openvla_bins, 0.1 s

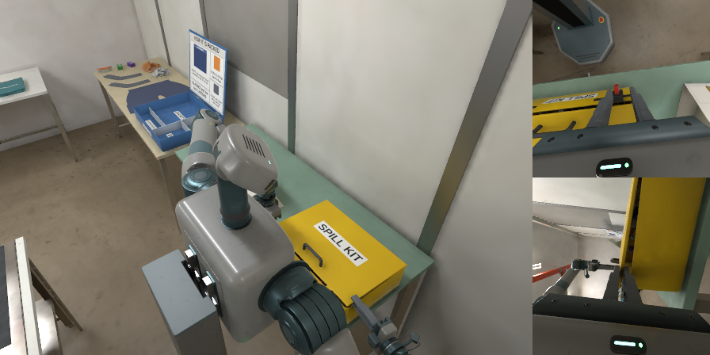R 310 429 1184, -43 -55 72, -1 80 60, 9. L 9 223 1412, 4 78 63, -57 -50 66, 40. Base. Camera 2094, -4 -78 -63

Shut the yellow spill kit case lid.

130 130 125 128 128 128 19 128 128 128 128 128 128 79 128 128 128
